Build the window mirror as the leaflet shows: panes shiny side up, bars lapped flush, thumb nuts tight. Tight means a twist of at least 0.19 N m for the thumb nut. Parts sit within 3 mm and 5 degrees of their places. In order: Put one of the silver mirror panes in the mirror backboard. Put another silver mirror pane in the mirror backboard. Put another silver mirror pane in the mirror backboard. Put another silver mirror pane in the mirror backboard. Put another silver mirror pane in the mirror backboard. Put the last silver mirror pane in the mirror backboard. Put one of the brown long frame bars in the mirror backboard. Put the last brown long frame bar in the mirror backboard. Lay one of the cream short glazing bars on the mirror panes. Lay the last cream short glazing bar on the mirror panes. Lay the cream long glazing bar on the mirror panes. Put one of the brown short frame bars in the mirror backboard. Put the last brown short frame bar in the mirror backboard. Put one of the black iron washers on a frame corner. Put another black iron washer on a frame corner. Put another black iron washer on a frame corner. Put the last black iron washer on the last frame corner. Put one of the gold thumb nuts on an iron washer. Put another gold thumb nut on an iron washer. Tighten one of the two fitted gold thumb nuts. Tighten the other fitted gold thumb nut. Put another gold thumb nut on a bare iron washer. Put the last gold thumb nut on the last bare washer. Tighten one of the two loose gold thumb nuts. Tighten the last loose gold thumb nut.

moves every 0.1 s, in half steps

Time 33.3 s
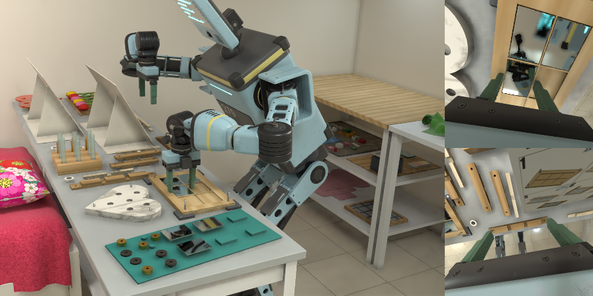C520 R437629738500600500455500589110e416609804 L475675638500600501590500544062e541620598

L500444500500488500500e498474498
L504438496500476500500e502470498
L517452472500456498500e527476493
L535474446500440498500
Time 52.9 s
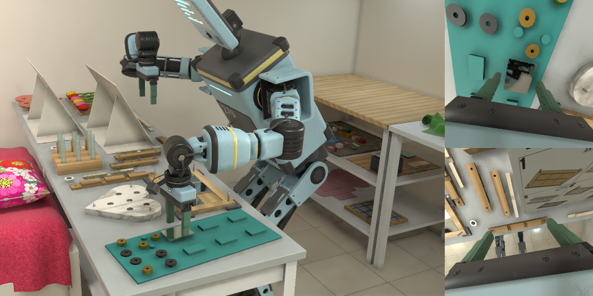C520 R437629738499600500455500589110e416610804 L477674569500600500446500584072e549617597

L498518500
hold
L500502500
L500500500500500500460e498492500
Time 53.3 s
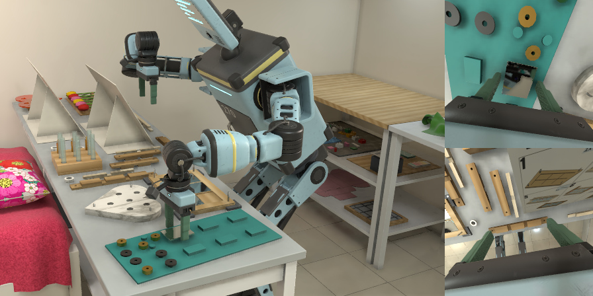C520 R437629738499600500455500589110e416610804 L476677569500600500446500584072e548618597

L500500500500500500460
L500498500500500500460
L502502500500500500460
L500502500500500500490
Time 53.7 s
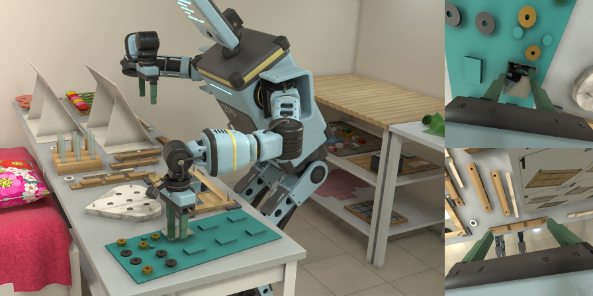C520 R437629738500600500455500589110e416609804 L476676569500600500446500584055e548617597

L500502500500500500490
L500502500500500500490
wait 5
L500482500
L500462500
L500442500500508500500
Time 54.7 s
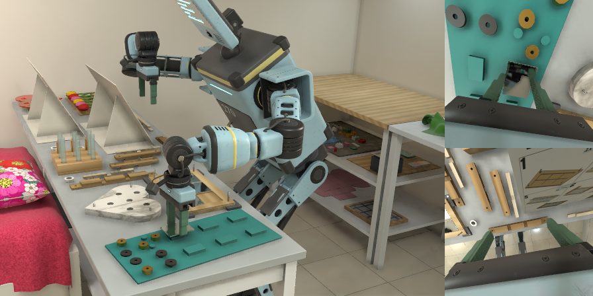C520 R437629738500600500455500589110e416609804 L476672569500600500446500584055e549616597

L503436506500520500500
L511448527500540500500
L520468554500558500500
L526486574500564498500
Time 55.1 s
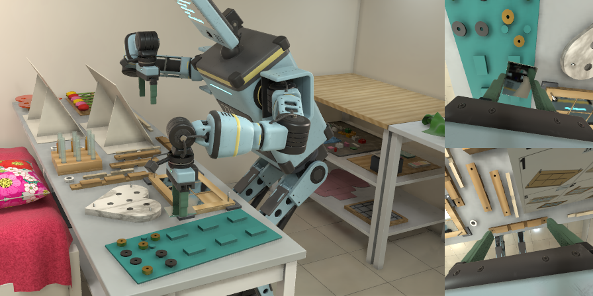C520 R437629738500600500455500589110e416609804 L478662573500600500467500594055e553613596

L529496583500566498500
L529500587500566500500e544494501
L531502587502566500500e538492502
L531502587502568498500e532496503
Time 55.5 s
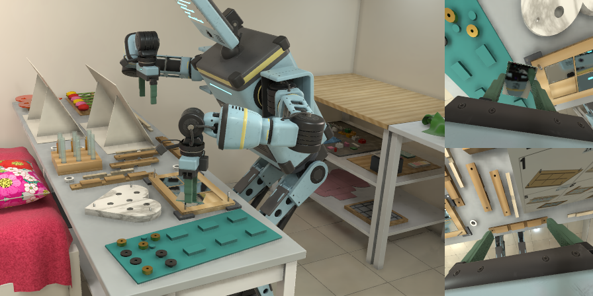C520 R437629738500600500455500589110e416609804 L485661594500600499523501597055e563612596

L532502589502568498500
L529500587502566500500
L529500587502566500500
L529502585500566500500
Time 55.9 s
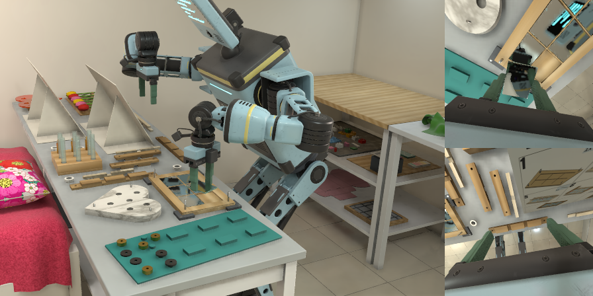C520 R437629738500600500455500589110e416609804 L492661613500600499568501573055e568612597

L528506579500560498500
L520520558502544498500
L512536537502526500500
L506544517500512500500
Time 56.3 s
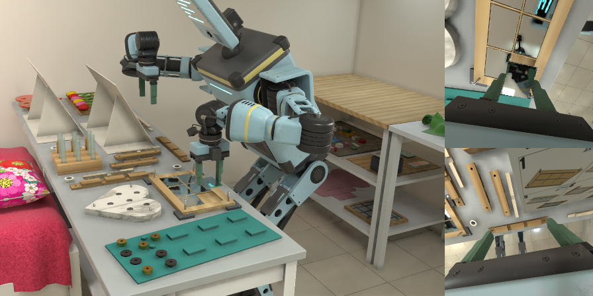C520 R437629738500600500455500589110e416609804 L497665627500600499589500546055e568613597

L502544504
L500528500
hold
hold
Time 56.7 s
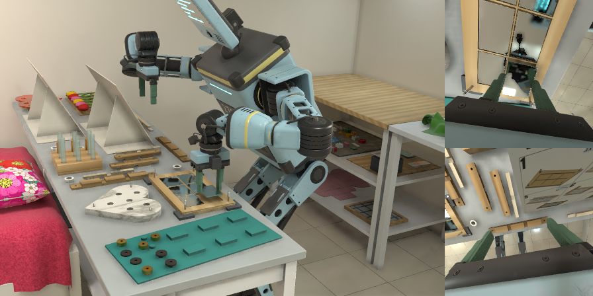C520 R437629738500600500455500589110e416609804 L497672627500600499590500544055e568615597

hold
L500510498502500500500
L500520498
L500518500502500500500
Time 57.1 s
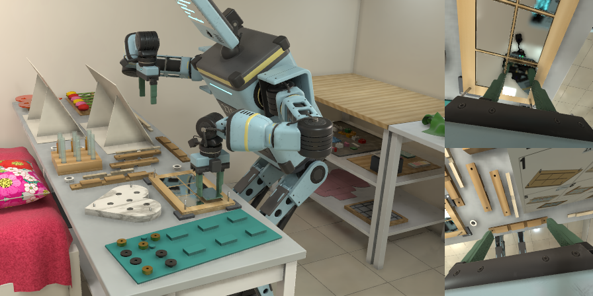C520 R437629738499600500455500589110e416609804 L497674627500600500590500544055e568615597

L500510500
L500508500
L500508500
hold
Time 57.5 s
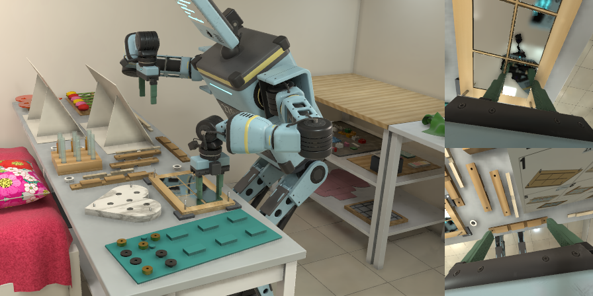C520 R437629738499600500455500589110e416609804 L497676627500600501590499544055e568616597

hold
L500500500
hold
L500500500500500500514
L500500500500500500507
hold
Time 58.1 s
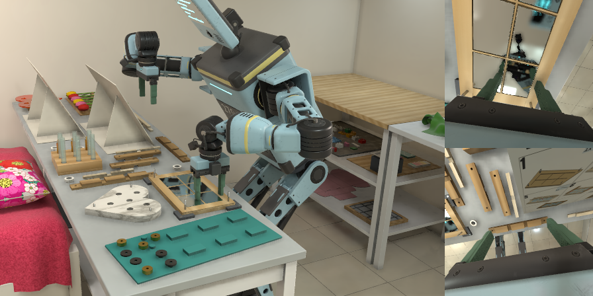C520 R437629738499600500455500589110e416609804 L497676627500600501590499544063e568616597

hold
hold
hold
L500466500e504484498
L500434500
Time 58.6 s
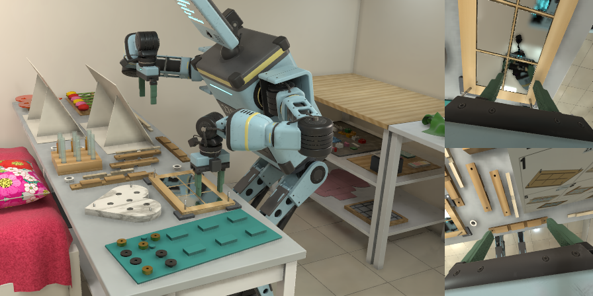C520 R437629738500600500455500589110e416609804 L497671627500600501590500544062e569615597

L500432500
L500448500
L500470500
hold
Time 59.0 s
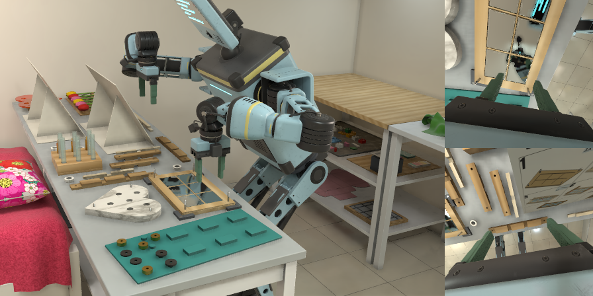C520 R437629738499600500455500589110e416609804 L497661627500600500590500544062e568612597

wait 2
B499501501
B498504502
B497509505
B496514508
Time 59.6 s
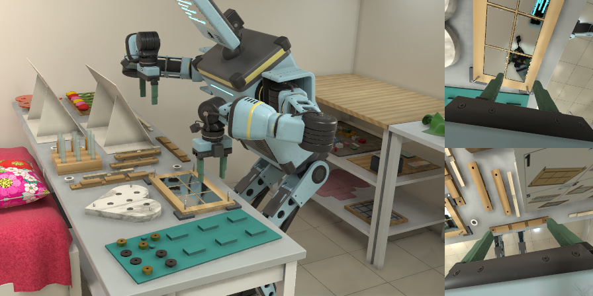C520 R438629737500600500454500589110e417609801 L499661626500600500590499545062e571612596

B494518510
B492522512
B491525514
B490528516
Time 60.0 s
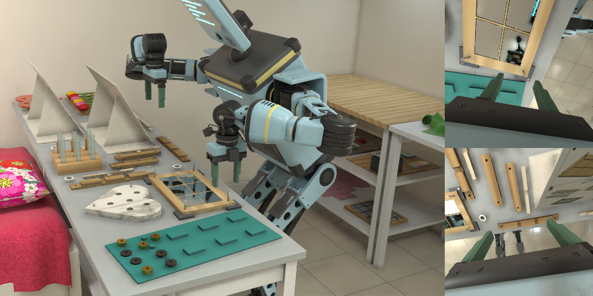C520 R445629727500600500451500587110e422609790 L509662618500600500588499548062e584612590

B489531518
B489534519
B488535520
B487536521
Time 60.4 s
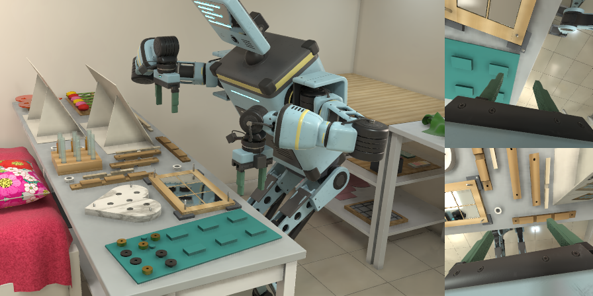C520 R457629711500600500446500584110e431609772 L527662606500600501585500552062e604612582

B487536521
B487536520
B488535520
B488534520
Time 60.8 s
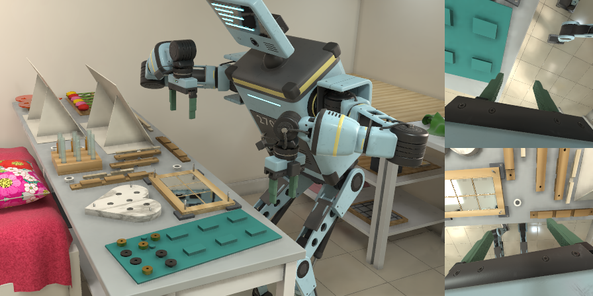C520 R474629692499600500440500580110e442609753 L552662592500600501581500558062e627612575

B489532519
B490530517
B491527515
B492523513
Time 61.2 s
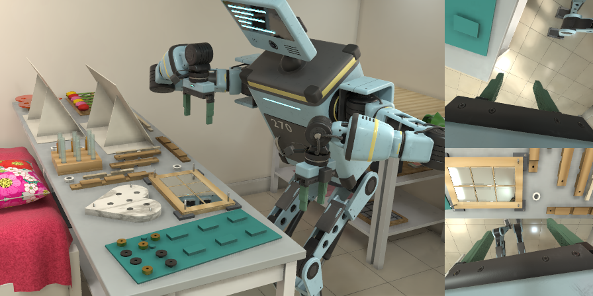C520 R486629679499600500437500577110e452609738 L568662584500600501578500562062e646612569

B493519511
B495515509
B496511506
B498507503
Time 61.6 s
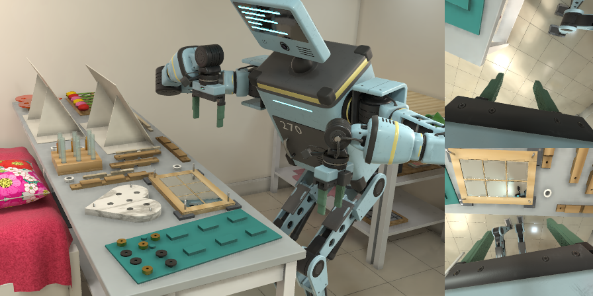C520 R494629672499600500434500575110e458609730 L580662579500600501576500565062e656612567

hold
hold
hold
hold
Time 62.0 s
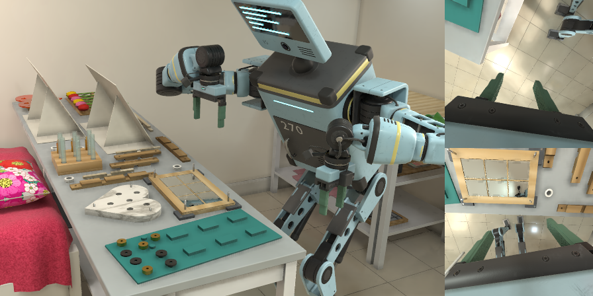C520 R495629671500600500434500575110e458609729 L581662578500600501576499565062e657612567

hold
R488510521500516500460e496484543
R475522547500534500460e497474583
R467528568500548500460e503470608
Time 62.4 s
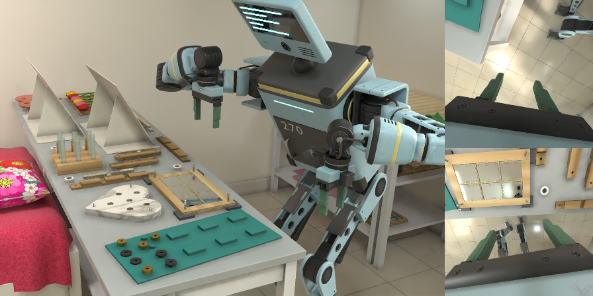C520 R492632676499600500444500583089e458606738 L581662578500600501576499565062e657612567

R462534578500556500460e511482624
R458538583500562500474e519504625
R456538583500564500500e528516614
R456538583500562500500e538514611
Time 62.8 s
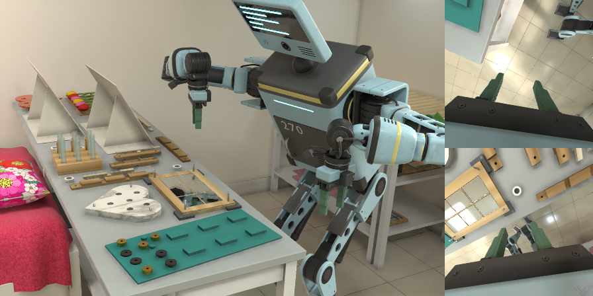C520 R485639691499600500481500598048e462606765 L581662578500600501576499565062e657612567

R459538585500562500500
R459538587500562500500
R457538585502562500500
R456538583502564500500
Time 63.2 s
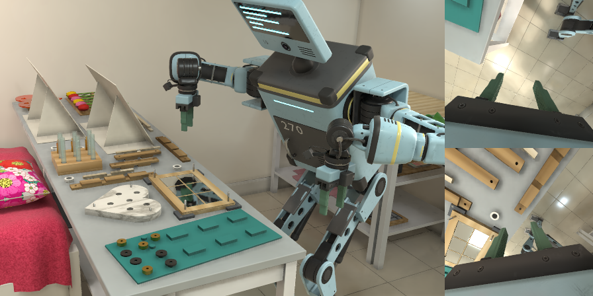C520 R475647710500600500529500596048e474609788 L581662578500600501576500565062e657612567

R457538585500564500500
R457538585500562502500
R458536583502560502500
R463532570502552500500
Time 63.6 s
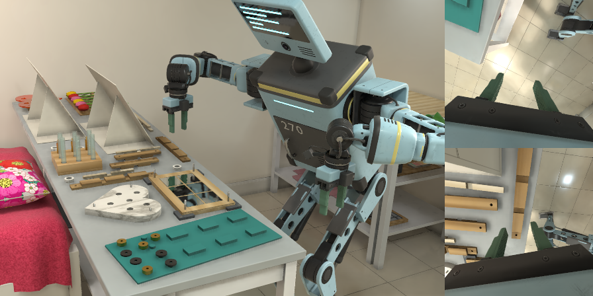C520 R465657731500600500575500567048e490608804 L581662578500600501576500565062e657612567

R470526557500542500500
R478518542500532502500
R487512530500522502500
R492506515
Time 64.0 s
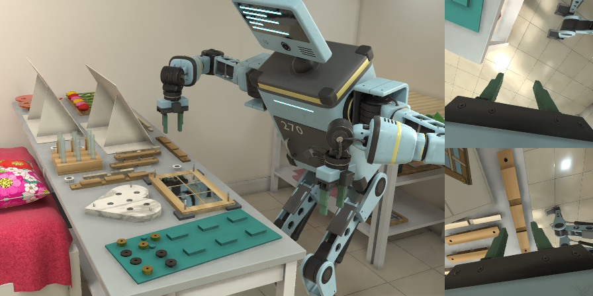C520 R460661741500600500589500545048e497606809 L581662578500600501576500565062e657612567

R496502504500502500500
hold
hold
R502532498
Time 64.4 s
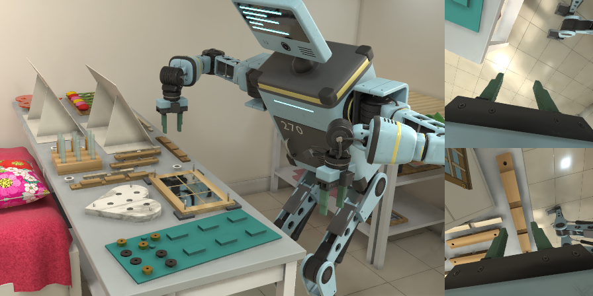C520 R459662742500600500590500544048e497606809 L581662578500600501576499565062e657612567

R502562498
R502564498e494508497
R500552500
R500536500
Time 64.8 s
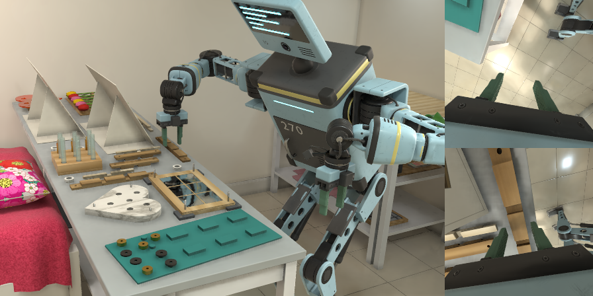C520 R459676741500600500590500544048e496607808 L581662578500600501576499565062e657612567

R500526500
R500514500
hold
hold
R500498500500500500460
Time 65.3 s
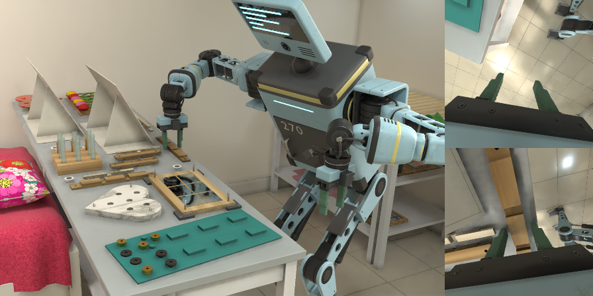C520 R459678741500600500590500544048e495607808 L581662578500600501576500565062e657612567

R500500500500500500460
R500500500500500500460
R500500500500500500468
hold
hold
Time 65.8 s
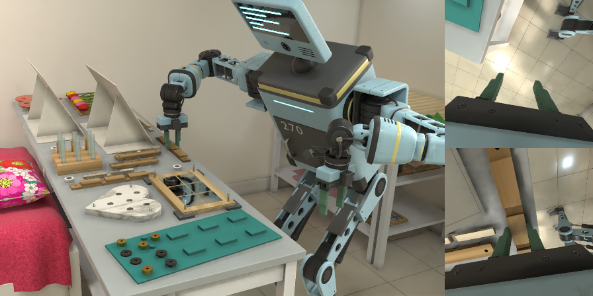C520 R459678741500600500590500544031e495607808 L581662578500600501576499565062e657612567

R500482500
R500462500
R500444500
R501432494
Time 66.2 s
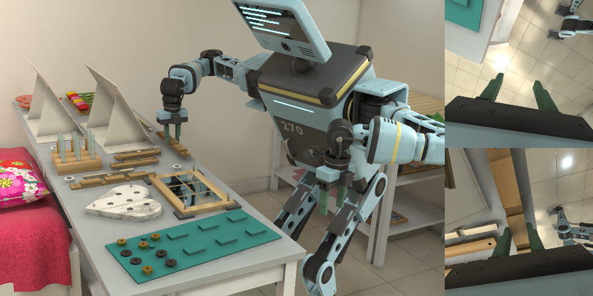C520 R459671741500600500590500544031e497606809 L581662578500600501576499565062e657612567

R513438468
R526452441
R535474416
R542492399500502500500
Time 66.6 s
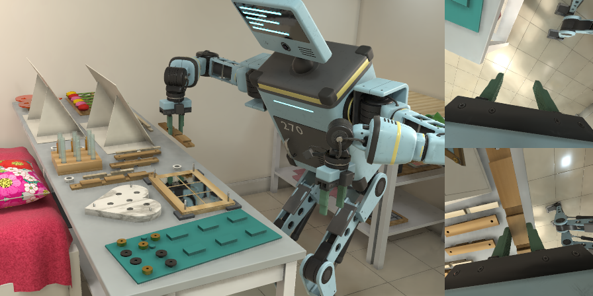C520 R464660730500600500590500544031e488608803 L581662578500600501576500565062e657612567

R545500393
R545500391e418520406
R545500393e424514393
R545500393e432512390
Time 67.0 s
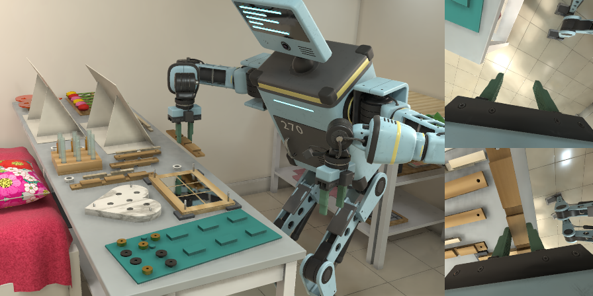C520 R474660706499600500590500544031e470612782 L581662578500600501576500565062e657611567

R547502392498500498500e443514379
R547500392e454512372
R545500393e465510375
R545500393e477508374
